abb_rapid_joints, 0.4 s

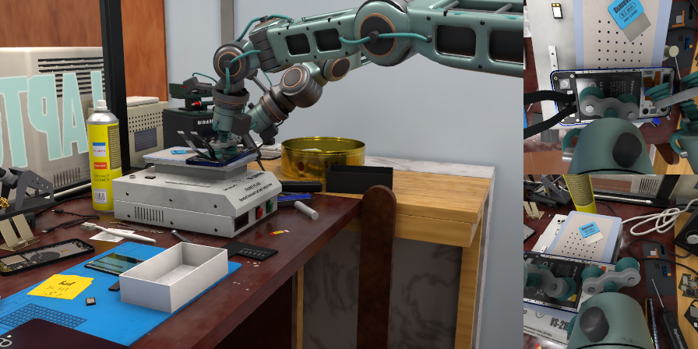R joints 107 10 54 69 29 13 127, 786 -63 889, 77 21 -60, 38 -91 17, 40. L joints 103 -16 22 27 30 -56 159, 759 17 875, 25 -10 -96, -21 -98 5, 0. Torso joints 560. Camera 210 950 1090, 43 -87 -23, -90 -44 0
T_ROB_R: MoveAbsJ [106.5,10.1,53.9,69.3,28.9,13.2,127.0], vmax, fine, tool0;
T_ROB_R: g_MoveTo 40.0;
T_ROB_L: MoveAbsJ [103.1,-16.4,21.6,26.8,29.8,-56.4,159.2], vmax, fine, tool0;
T_ROB_L: g_MoveTo 0.0;
Set_torso [560.1];

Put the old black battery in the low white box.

T_ROB_R: MoveAbsJ [106.0,10.6,53.6,68.6,28.0,12.5,126.4], vmax, fine, tool0;
T_ROB_L: MoveAbsJ [102.4,-17.3,20.3,24.4,29.1,-57.8,159.9], vmax, fine, tool0;
